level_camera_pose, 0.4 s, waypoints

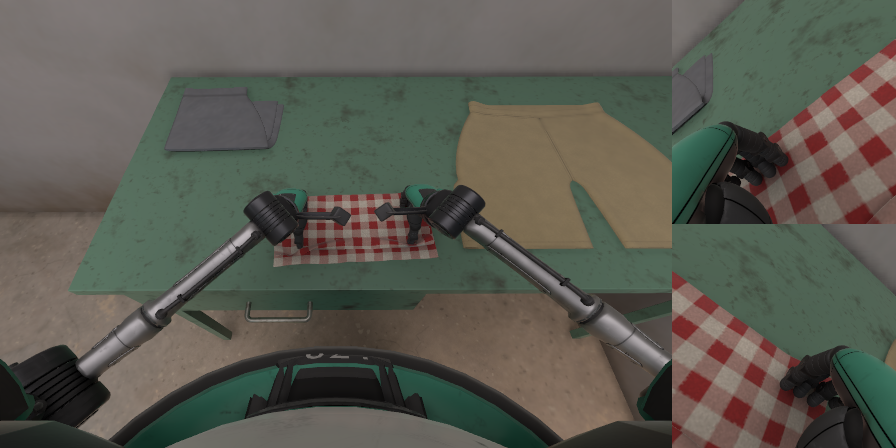R 161 555 345, 0 100 1, -1 -1 100, 81, tips 15 -2 125, 21 93 126, 4 95 126, -13 93 123, -28 93 107. L -78 554 333, 1 100 0, 1 0 -100, 75, tips 15 -2 125, 21 -94 127, 4 -90 126, -12 -90 123, -28 -90 108. Base. Head 0 56. Camera 1370, 0 86 52, 100 0 0
R540639336500600501499499600081t500500500i500500500m500500500r500500500l500500500 L481639333501600500501500400075t500500500i500500500m500500500r500500500l500500500 B500500500 E500500

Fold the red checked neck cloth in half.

R540639336500600500499500600096t500485496i500513497m500516499r500514499l500509496 L481639333501600500501500400096t500514498i500488497m500477498r500483498l500485493 E499499
